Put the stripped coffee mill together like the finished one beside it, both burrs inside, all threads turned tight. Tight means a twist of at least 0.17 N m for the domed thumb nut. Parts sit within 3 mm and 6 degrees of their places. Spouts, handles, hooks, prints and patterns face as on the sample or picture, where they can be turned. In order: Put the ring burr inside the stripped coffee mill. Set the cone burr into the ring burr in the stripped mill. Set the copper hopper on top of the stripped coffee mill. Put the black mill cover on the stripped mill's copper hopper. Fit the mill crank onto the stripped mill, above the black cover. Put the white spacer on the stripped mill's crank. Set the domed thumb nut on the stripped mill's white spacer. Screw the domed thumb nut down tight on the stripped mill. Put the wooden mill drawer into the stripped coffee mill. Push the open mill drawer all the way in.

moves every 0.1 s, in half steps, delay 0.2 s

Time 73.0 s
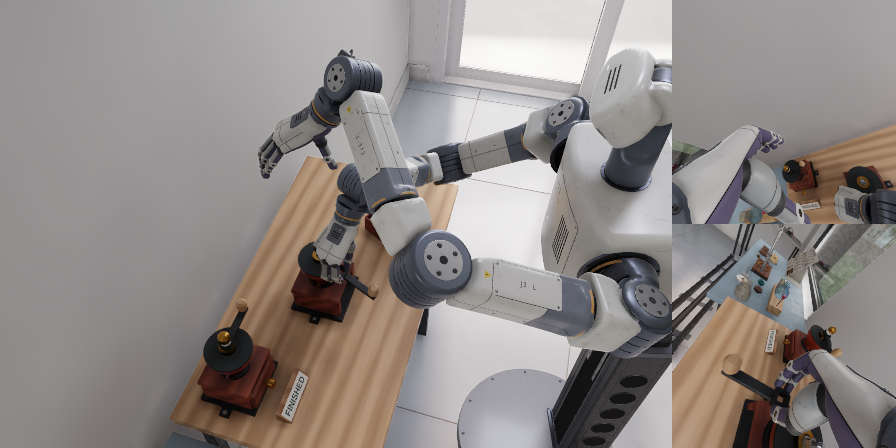C549 R487783462501600506443506418021t515526624i524562625m506562625r490542556l478542551e556767528 L474696459500600500600500493096t515512623i521394624m504394625r487393622l472396602e524681385

R468462547501462499500
R471468544503464497500e469450509
R472478540503466497500e472454506
R479494533501474499500
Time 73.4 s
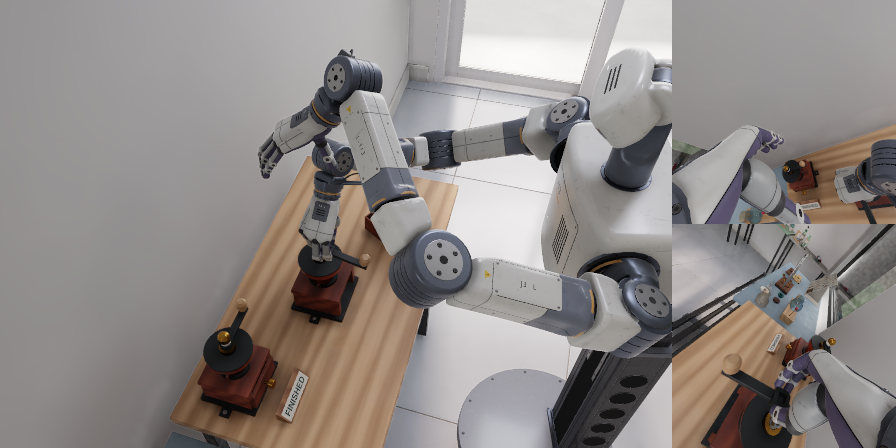C549 R480774474500600508470508405021t515526624i524562625m506562625r490542556l478542551e548756531 L474696459500600500600500493096t515512623i521394624m504394625r487393622l472396602e524681385

R488514519500484500500
R494520509
R499512501
hold
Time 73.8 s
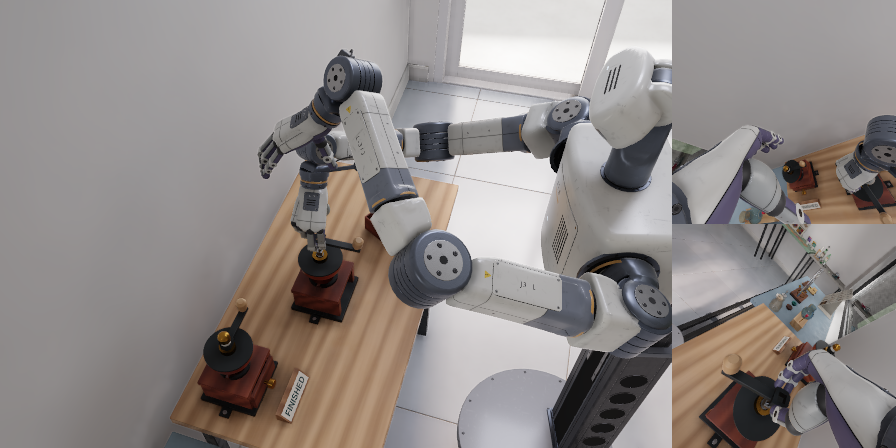C549 R476776478499600509483508402021t515526624i524562625m506562625r490542556l478542551e546753531 L474696459500600500600500493096t515512623i521394624m504394625r487393622l472396602e524681385

hold
R500500500500500497500
R500502500498498493500
R500502500498498490500
R499502501497498489500
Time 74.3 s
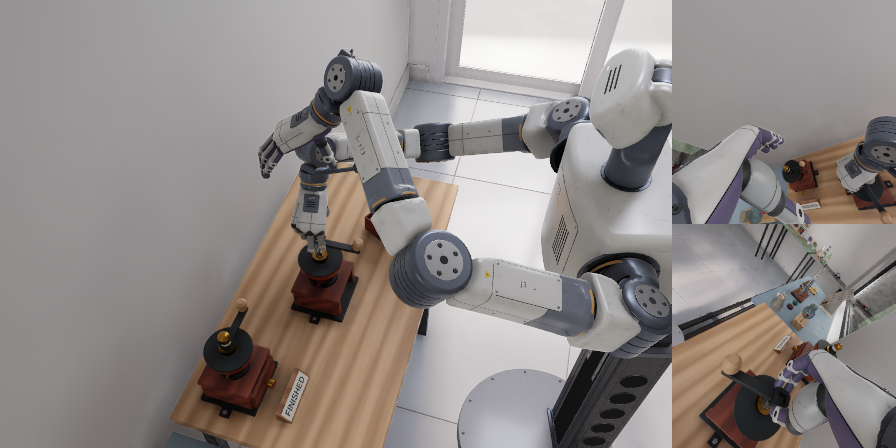C549 R476776478500600509483508402021t515526624i524562625m506562625r490542556l478542551e546753531 L474696459500600500600500493096t515512623i521394624m504394625r487393622l472396602e524681385

R499502501497498489500
R499502501497498489500
R500504500497498492500
R500508500
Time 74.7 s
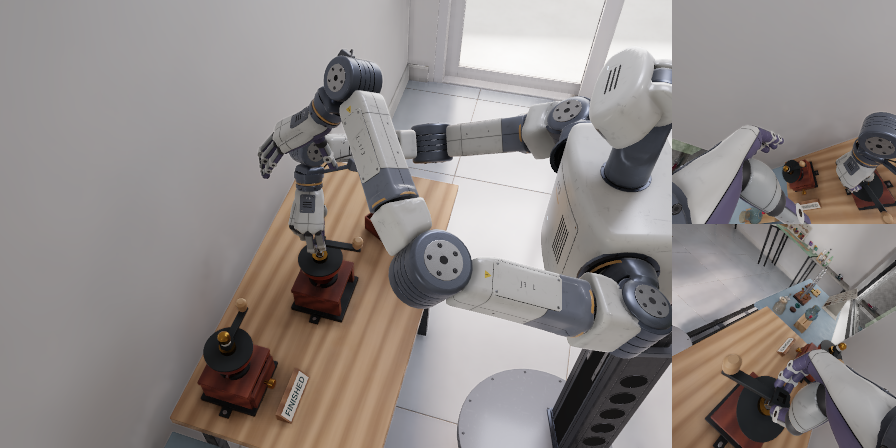C549 R476777479508599507486508401021t515526624i524562625m506562625r490542556l478542551e544751529 L474696459500600500600500493096t515512623i521394624m504394625r487393622l472396602e524681385

R500510500
R500512500
R500512500
R501512499
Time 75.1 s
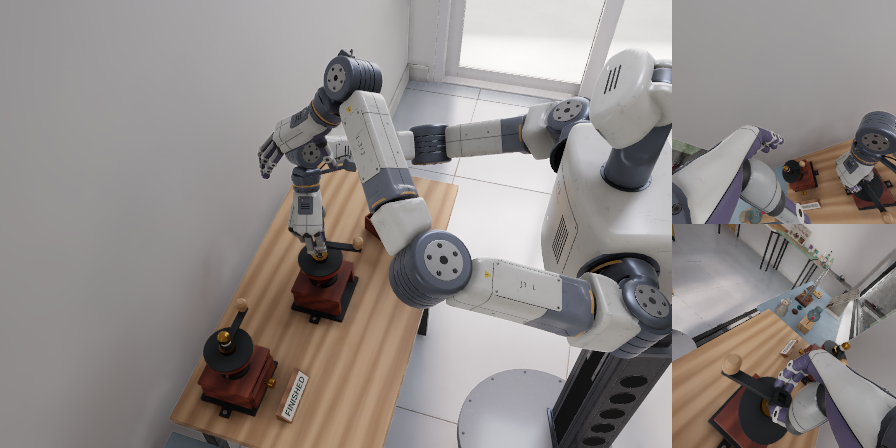C549 R476778478510599506486507401021t515526624i524562625m506562625r490542556l478542551e544752528 L474696459500600500600500493096t515512623i521394624m504394625r487393622l472396602e524681385

R501510499
R501512499
R501512499
R501510499
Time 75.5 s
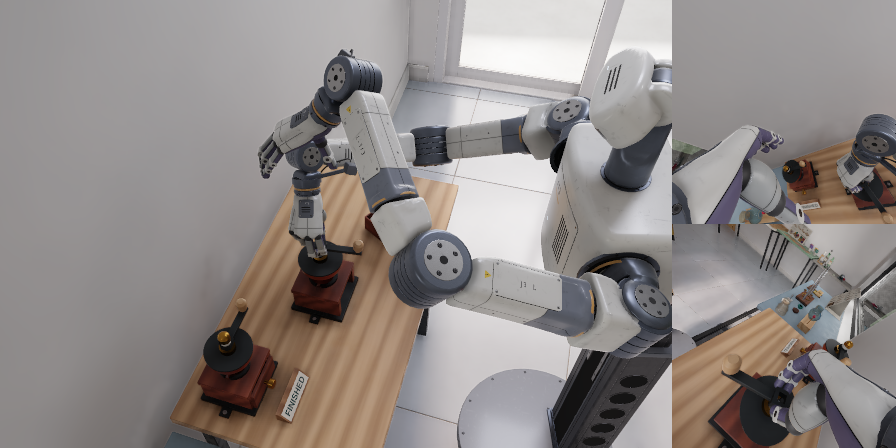C549 R477781478510599506486507401021t515526624i524562625m506562625r490542556l478542551e544753528 L474696459500600500600500493096t515512623i521394624m504394625r487393622l472396602e524681385

R501508499
R500506500
hold
R499502504
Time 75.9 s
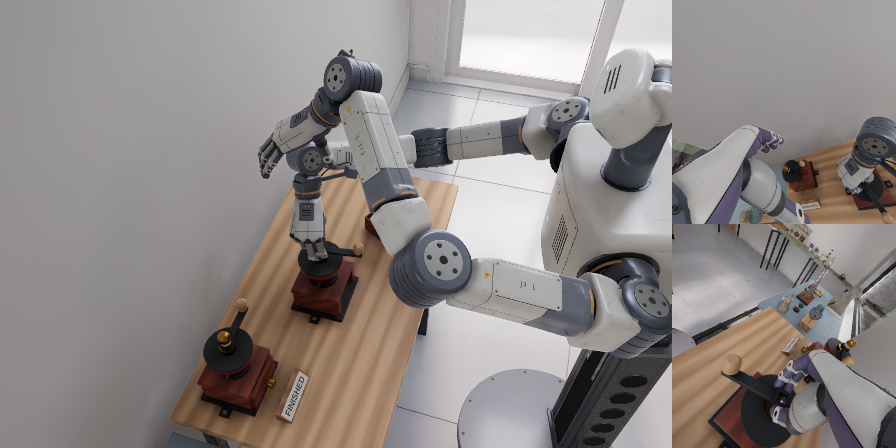C549 R477783478510599506486507401021t514526624i524562625m506562625r490542556l478542551e545754528 L474696459500600500600500493096t515512623i521394624m504394625r487393622l472396602e524681385

R497502506
R496502507
R494502506499500499500t504523493m500490496r500501500
R496502504497500497500
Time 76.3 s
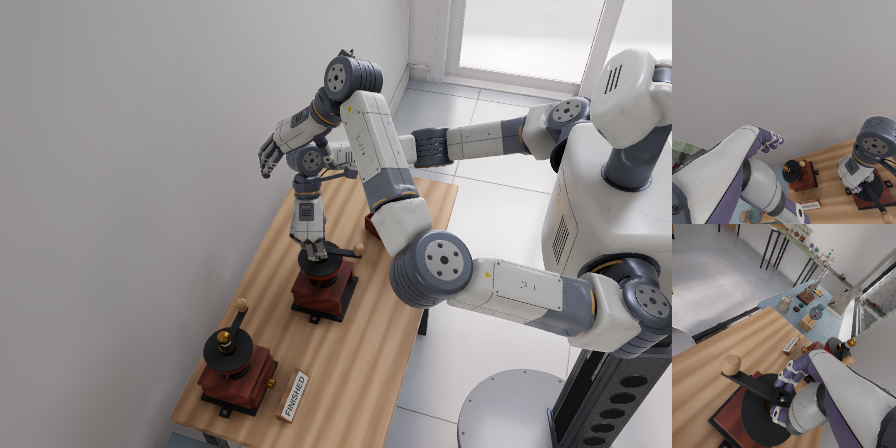C549 R476783479510599506486507401020t514526624i524562625m506562625r490542556l478542551e544753528 L474696459500600500600500493096t515512623i521394624m504394625r487393622l472396602e524681385

R499502504494500497500
R499504504491500494500
R499508504489500492500
R499510501489500492500
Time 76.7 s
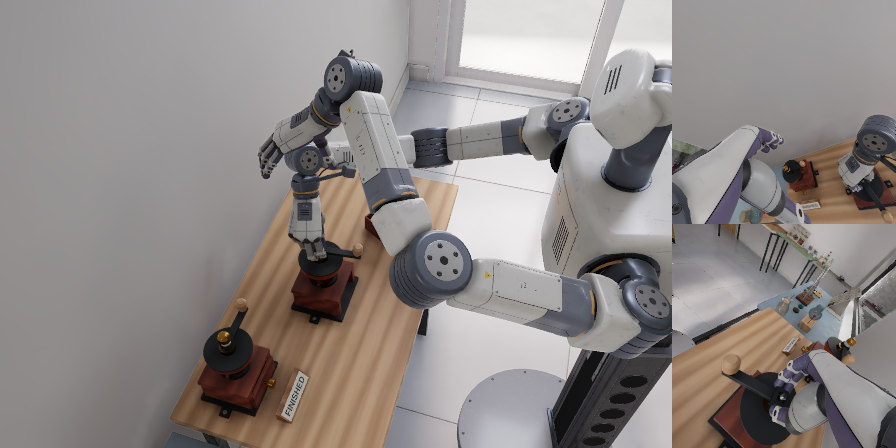C549 R476784479512599503487505401020t515527624i524562625m506562625r490543556l478542551e544753527 L474696459500600500600500493096t515512623i521394624m504394625r487393622l472396602e524681385

R500510500493500493500
R501508499496500496500
R501506499
hold
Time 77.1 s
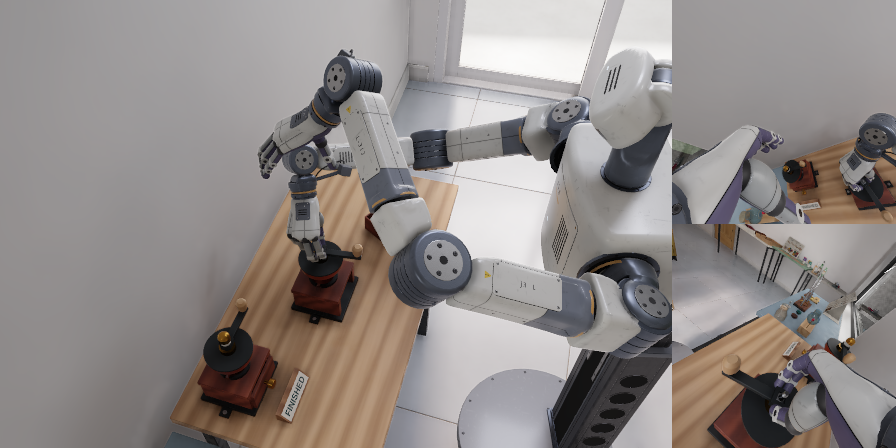C549 R476786479517598496487498401020t515527624i524562625m506562625r490543556l478542551e544754526 L474696459500600500600500493096t515512623i521394624m504394625r487393622l472396602e524681385

hold
hold
Rt501517495i498491497m500492497
Rt500506499i499497499m500497499
Rt500499500i500501500m500501500
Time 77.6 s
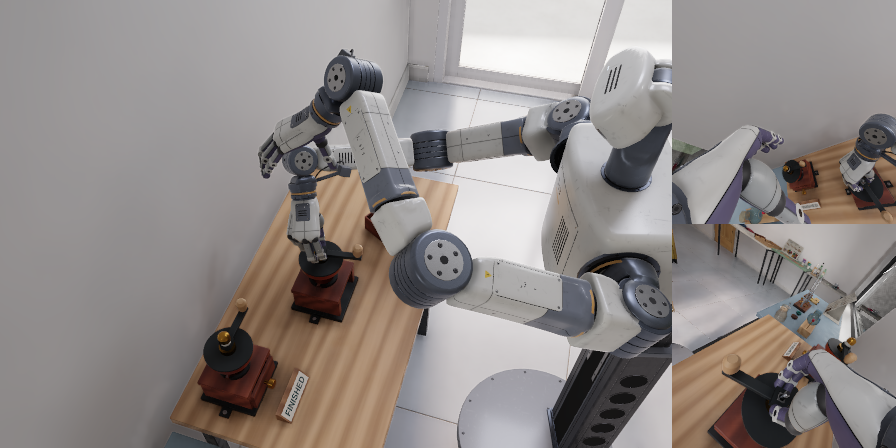C549 R476787479517598496487498401021t515526624i524562625m506562625r490543556l478542551e544754526 L474696459500600500600500493096t515512623i521394624m504394625r487393622l472396602e524681385

Rt500497500i500503500m500503500
Rt500496500i500505500m500505500
Ri500507500m500507500r500498503l500499504
Rt500500499i500504500m500505500r500499503l500499503
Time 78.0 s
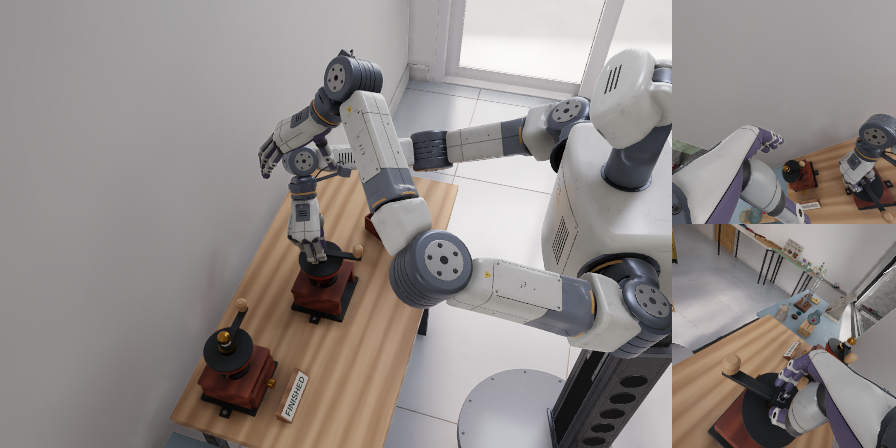C549 R476787479518598496487498401027t515523625i524566625m506565625r490543556l478542551e544754526 L474696459500600500600500493096t515512623i521394624m504394625r487393622l472396602e524681385

Rt500502500m500502500r500498506l501498505
R500498500t500498500i500504500m500504500r500500504l500500503
R500486500r500500504l500501503
R500468500r500500502l500500502
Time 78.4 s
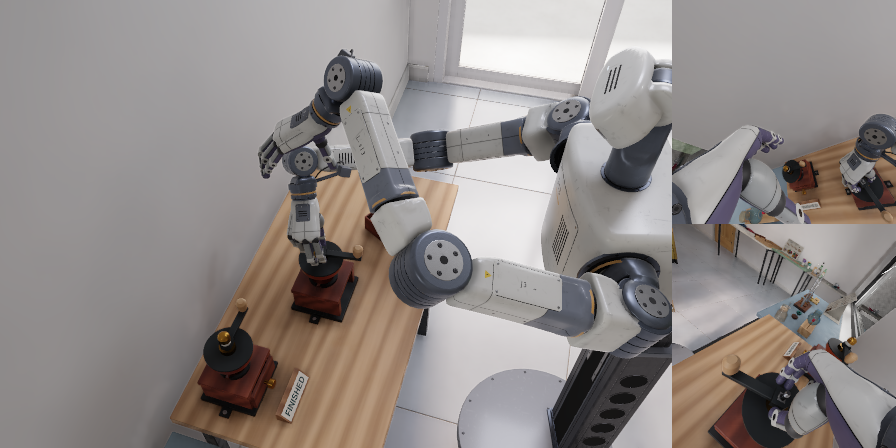C549 R476787479518598496487498401032t515523624i524570626m506570625r490541561l478540555e544754526 L474696459500600500600500493096t515512623i521394624m504394625r487393622l472396602e524681385

R500444500501504501500t500499500r500500502
R501430499503510503500r500500502
R507434496503518506500l501500501
R514452489504524510500r500499501
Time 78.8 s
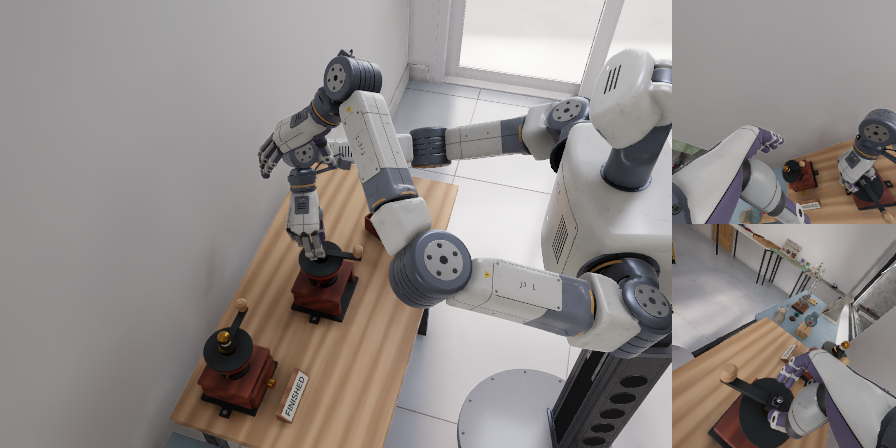C549 R476777479516599496483499401038t515520624i524574626m507573625r490541565l478540558e543751527 L474696459500600500600500493096t515512623i521394624m504394625r487393622l472396602e524681385

R527480476504528510500r500499501
R536504463504530510500l500499501
R546522453504530510500
R550530448506530511500
